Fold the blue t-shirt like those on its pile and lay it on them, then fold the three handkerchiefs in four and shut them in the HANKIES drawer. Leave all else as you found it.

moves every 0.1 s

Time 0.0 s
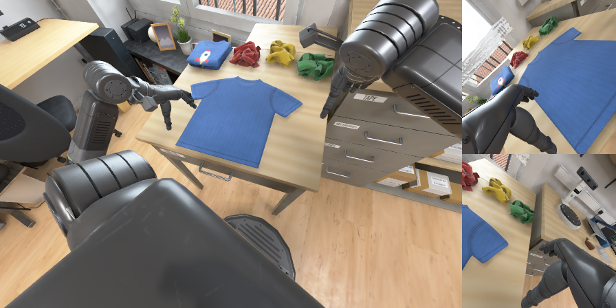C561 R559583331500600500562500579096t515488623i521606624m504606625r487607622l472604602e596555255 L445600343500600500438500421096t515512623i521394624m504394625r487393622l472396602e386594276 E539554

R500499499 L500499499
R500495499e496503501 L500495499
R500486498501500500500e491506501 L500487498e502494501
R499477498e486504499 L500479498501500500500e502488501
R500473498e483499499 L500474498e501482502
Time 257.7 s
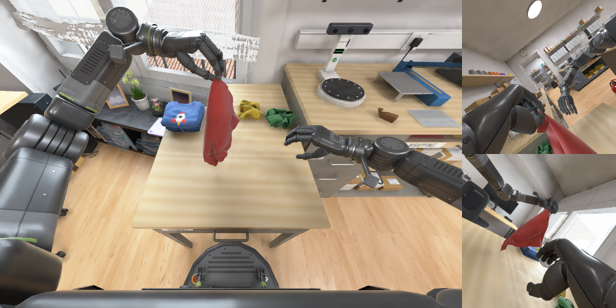C553 R551602331439574529434432532054t515512624i521581625m504581625r488582621l472584610e634568246 L489551352565575489426566513000t515456622i521443625m504444624r488447622l472445609e406563303 E500549

R502498499503499504500 L496482505499500493500
L497489503
R499499499500499501500
hold
R499499499500500500500
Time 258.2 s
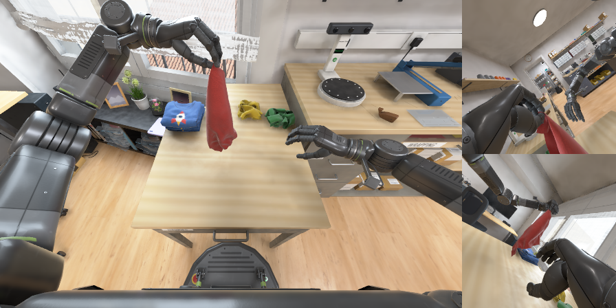C553 R552602331435570530436429529055t515512624i521582625m504582625r488582621l472584610e634570245 L488546354569571488430571512000t515456622i521443625m504444624r488447622l472445609e407562304 E500549

hold
hold
hold
hold
R498498499
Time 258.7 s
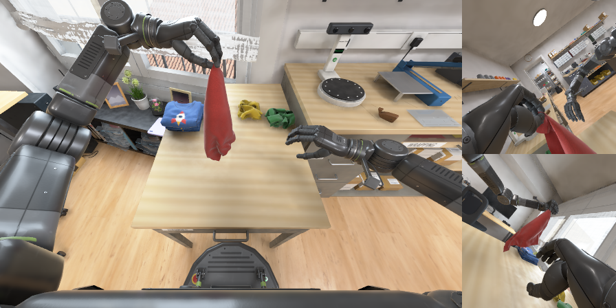C553 R552602331435570530436429529055t515512624i521582625m504582625r488582621l472584610e634570245 L488546354569571488430570512000t515456622i521443625m504444624r488447622l472445609e407562304 E500549

R497498498
hold
hold
hold
hold
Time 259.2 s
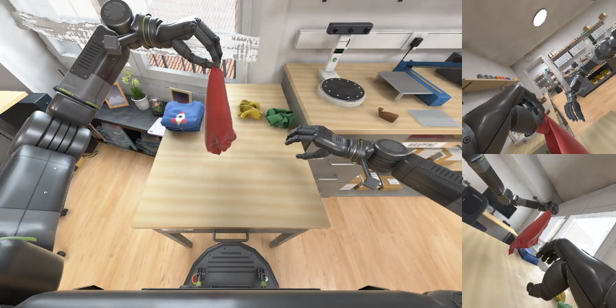C553 R551602331436570530436429529055t515512624i521582625m504582625r488582621l472584610e634570245 L488546354569571488430570512000t515456622i521443625m504444624r488447622l472445609e407562304 E500549

hold
hold
hold
hold
hold
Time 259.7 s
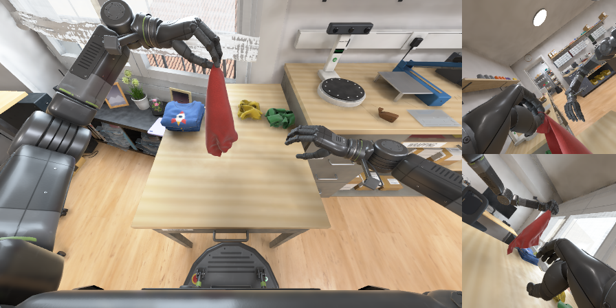C553 R551602331436570530436429529055t515512624i521582625m504582625r488582621l472584610e634570245 L488546354569571488430570512000t515456622i521443625m504444624r488447622l472445609e407562304 E500549

hold
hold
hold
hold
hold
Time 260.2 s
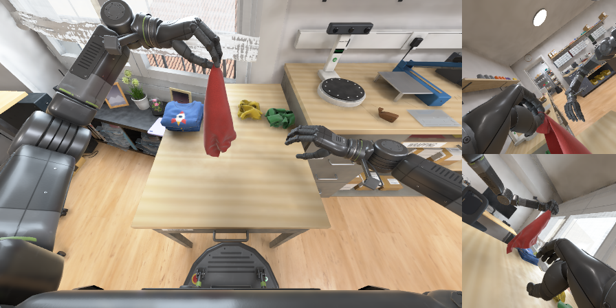C553 R551602331436570530436429529055t515512624i521582625m504582625r488582621l472584610e634570245 L488546354569571488430570512000t515456622i521443625m504444624r488447622l472445609e407562304 E500549

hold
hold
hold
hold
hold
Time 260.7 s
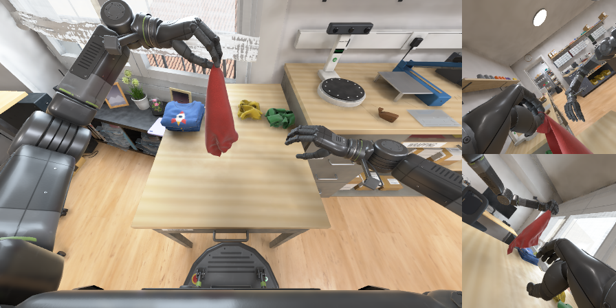C553 R551602331436570530436429529055t515512624i521582625m504582625r488582621l472584610e634570245 L488546354569571488430570512000t515456622i521443625m504444624r488447622l472445609e407562304 E500549

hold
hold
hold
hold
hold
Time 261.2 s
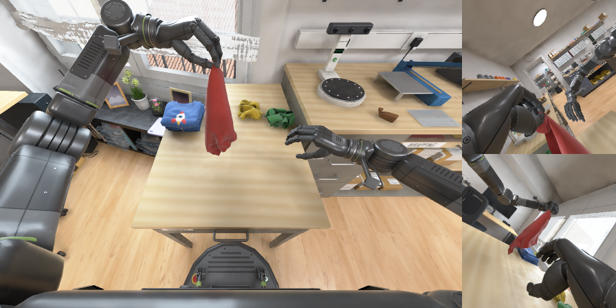C553 R551602331436570530436429529055t515512624i521582625m504582625r488582621l472584610e634570245 L488546354569571488430570512000t515456622i521443625m504444624r488447622l472445609e407562304 E500549

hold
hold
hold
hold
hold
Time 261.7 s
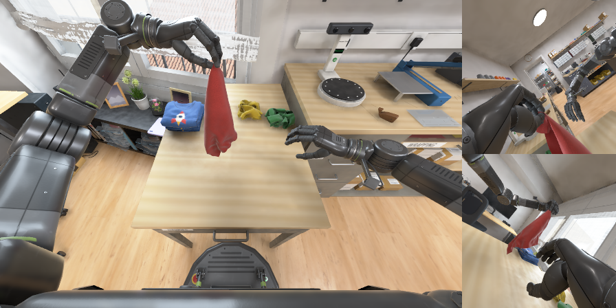C553 R551602331436570530436429529055t515512624i521582625m504582625r488582621l472584610e634570245 L488546354569571488430570512000t515456622i521443625m504444624r488447622l472445609e407562304 E500549

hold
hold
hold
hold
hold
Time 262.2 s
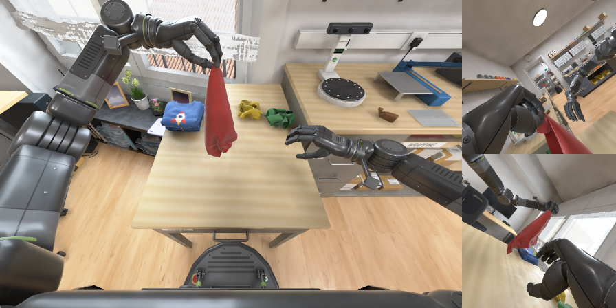C553 R551602331436570530436429529055t515512624i521582625m504582625r488582621l472584610e634570245 L488546354569571488430570512000t515456622i521443625m504444624r488447622l472445609e407562304 E500549

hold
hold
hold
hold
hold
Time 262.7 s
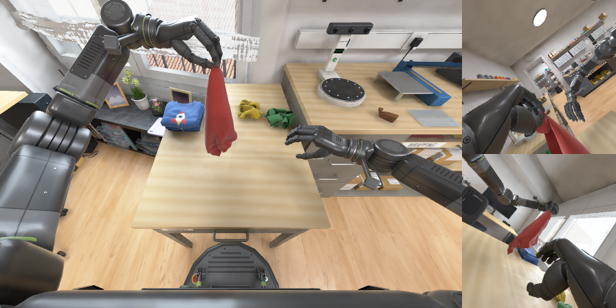C553 R551602331436570530436429529055t515512624i521582625m504582625r488582621l472584610e634570245 L488546354569571488430570512000t515456622i521443625m504444624r488447622l472445609e407562304 E500549

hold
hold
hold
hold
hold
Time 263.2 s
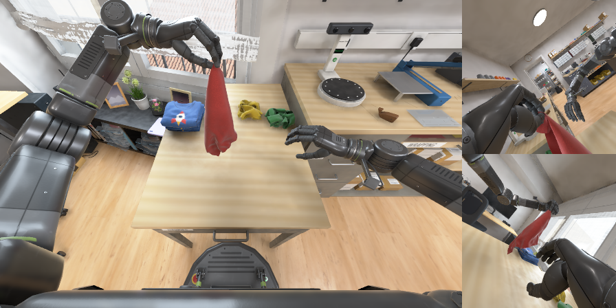C553 R551602331436570530436429529055t515512624i521582625m504582625r488582621l472584610e634570245 L488546354569571488430570512000t515456622i521443625m504444624r488447622l472445609e407562304 E500549

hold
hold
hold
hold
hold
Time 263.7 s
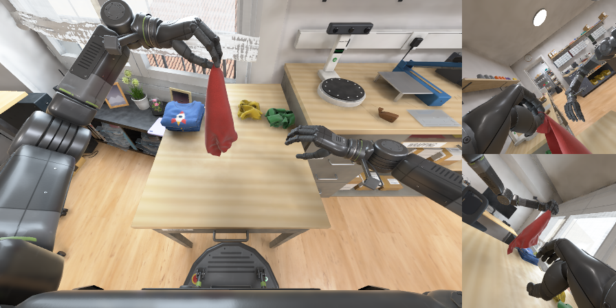C553 R551602331436570530436429529055t515512624i521582625m504582625r488582621l472584610e634570245 L488546354569571488430570512000t515456622i521443625m504444624r488447622l472445609e407562304 E500549

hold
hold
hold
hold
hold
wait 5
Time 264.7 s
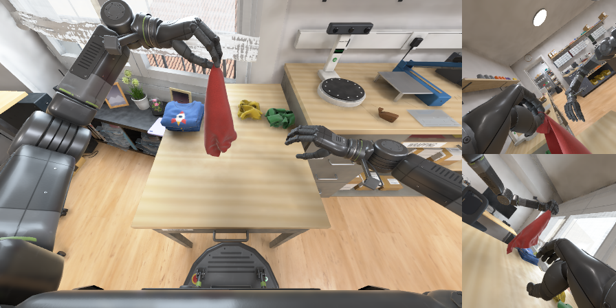C553 R551602331436570530436429529055t515512624i521582625m504582625r488582621l472584610e634570245 L488546354569571488430570512000t515456622i521443625m504444624r488447622l472445609e407562304 E500549

R498498500499501500500e499504499 L499499498502502502500
R497498500497502501500e499505499 L499498498503505505500
R496498500495503502500 L499497497504507509500
R496497500495504502500 L499498497506509511500
R495496500494505502500 L499497496507510512500
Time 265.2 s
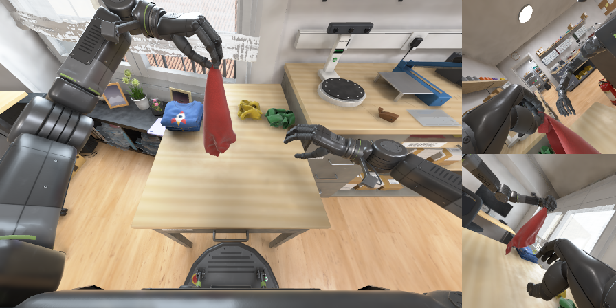C553 R550601331435571528440430537055t515512624i521582625m504582625r488582621l472584610e633571245 L488546353558580486424559525000t515456622i521443625m504444624r488447622l472445609e411556307 E500549

R495496500494505502500e499503499 L499498496506510512500
R495496500494505503500 L499497496506509512500
R495497501494505503500 L499497496506509512500
R495497501494504502500 L499498496506510512500
R495496500495504502500 L500498496506510512500
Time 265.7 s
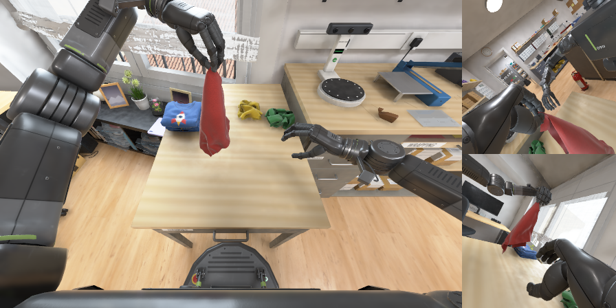C553 R548600332434571526446432550055t515512624i521582625m504582625r488582621l472584610e633571245 L487547351536592487419538545000t515456622i521443625m504444624r488447622l472445609e421545310 E500549

R495496500495505502500e500502499 L500498496506510512500
R495497500494505502500 L499498496507509512500
R495497500494504503500 L499498496507510512500e519480500
R495496501494504503500 L500498496506510512500e519479498
R495497500494505502500 L500498497506509512500e519479498
